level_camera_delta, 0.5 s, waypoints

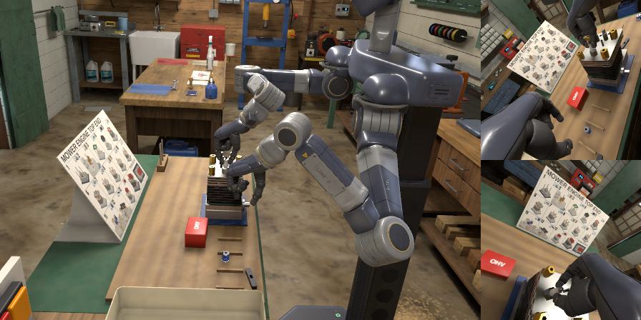R -15 509 1133, 0 100 0, -97 0 26, 0, tips 12 35 124, 16 57 125, 7 44 63, -10 41 57, -22 40 52. L 40 499 892, 0 100 0, 84 0 -55, 19, tips 14 -24 124, 15 -72 125, 6 -44 74, -10 -40 66, -21 -39 60. Base. Camera 722, 2 41 91, 100 -6 0

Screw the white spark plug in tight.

R500500501500500500505t502497500i500503500m500501504r500499504l501499502 L500500501500500500501t500500500i500500500m500500500r500500500l500500500 B500500500
